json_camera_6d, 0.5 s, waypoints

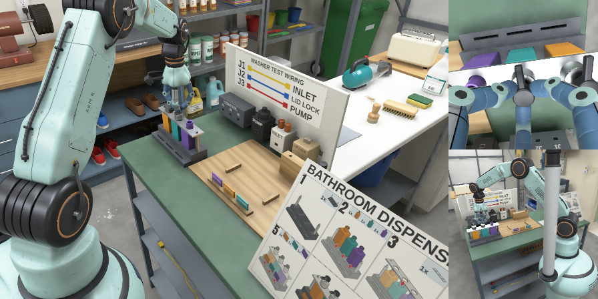R -154 -142 1083, -2 81 59, 2 -59 81, 16, tips 0 -15 144, 14 8 144, -14 8 144. Base. Camera 679, 1 -81 -59
{"arm": {"position": [-0.154, -0.142, 1.083], "rotation": [-1.000, -0.026, 0.007, 0.021, -0.589, 0.808], "gripper": 0.016, "thumb": [0.000, -0.015, 0.144], "index": [0.014, 0.008, 0.144], "middle": [-0.014, 0.008, 0.144]}, "base": [0.000, 0.000, 0.000]}

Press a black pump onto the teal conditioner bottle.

{"arm": {"position": [-0.154, -0.147, 1.080], "rotation": [-1.000, -0.028, 0.006, 0.021, -0.580, 0.814], "gripper": 0.018, "thumb": [0.000, 0.009, 0.129], "index": [-0.017, -0.010, 0.120], "middle": [0.016, -0.009, 0.120]}, "base": [0.000, 0.000, 0.000]}
